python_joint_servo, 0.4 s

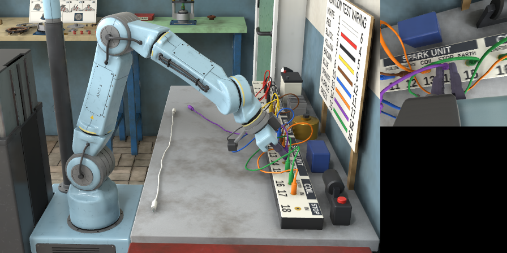R joints 11 12 -11 107 29 30 -56, 582 -148 60, 66 -1 -75, -1 -100 1, 10. Torso joints 276. Base. Camera 412 -1302 597, -5 92 -38, 100 4 -1
arm.servo_j([0.192, 0.206, -0.189, 1.871, 0.500, 0.529, -0.985])
arm.gripper.move(0.010)
torso.move(0.276)
base.move(0.000, 0.000, 0.000)

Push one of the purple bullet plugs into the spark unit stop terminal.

arm.servo_j([0.199, 0.214, -0.182, 1.877, 0.518, 0.520, -0.998])
arm.gripper.move(0.000)
